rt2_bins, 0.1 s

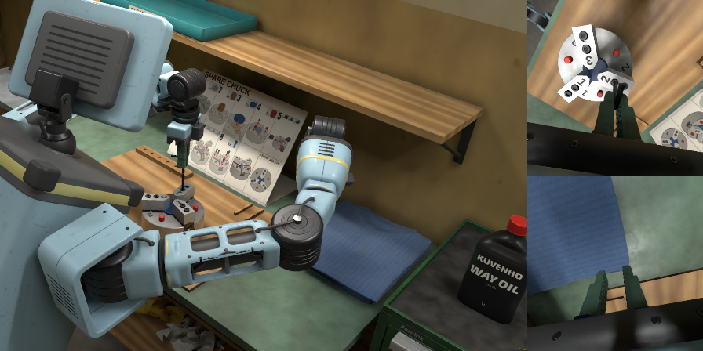R 601 -322 161, 0 -1 -100, -100 0 0, 22. L 476 8 189, -1 0 -100, 90 44 -1, 6. Base. Camera -377 -901 893, 69 52 -50, 65 -75 11

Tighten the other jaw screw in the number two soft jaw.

0 128 128 128 128 128 128 204 128 128 129 128 128 144 255 128 128 128
